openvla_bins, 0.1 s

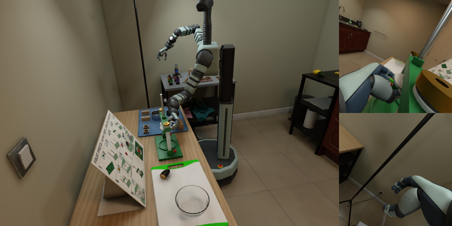R -68 -511 1860, 0 93 37, -100 1 0, 40, tips 12 13 104, 20 66 105, 6 66 105, -8 34 55. L -11 80 1083, -62 62 -49, -74 -25 62, 9, tips 10 -25 102, 13 -54 104, 5 -37 53, -9 -35 48. Base. Camera 1529, -7 -89 -45

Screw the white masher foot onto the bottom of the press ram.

128 128 128 128 128 128 126 128 128 128 128 128 128 128 128 128 128 128 128 129 128 128 128 128 128 0 128 128 128 128 128 128 128 128 128 128 127 127 128 128 128
